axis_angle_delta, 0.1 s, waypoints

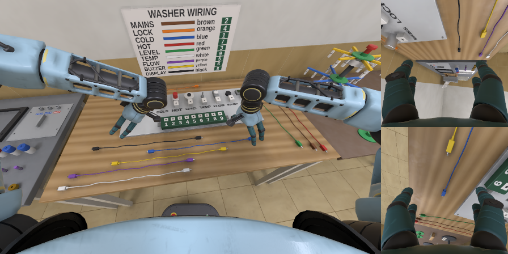R 427 -231 128, 2 -23 -97, 88 46 -9, 112, tips 19 -66 131, 19 66 131, -19 66 131, -19 -66 131. L 442 255 178, 15 72 -68, -99 12 -10, 112, tips 19 66 131, 19 -66 131, -19 -66 131, -19 66 131. Base. Camera 127 -1 562, 58 0 -81, -1 -100 0

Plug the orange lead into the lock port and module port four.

right position: 0.5 -0.6 0.6; rotation: -0.79 -0.46 -0.40 10.6; index: 0.0 0.0 0.0; middle: 0.0 0.0 0.0; ring: 0.0 0.0 0.0
left position: 0.0 0.0 0.0; thumb: 0.0 0.0 0.0; ring: 0.0 0.0 0.0
base: 0.0 0.0 0.0
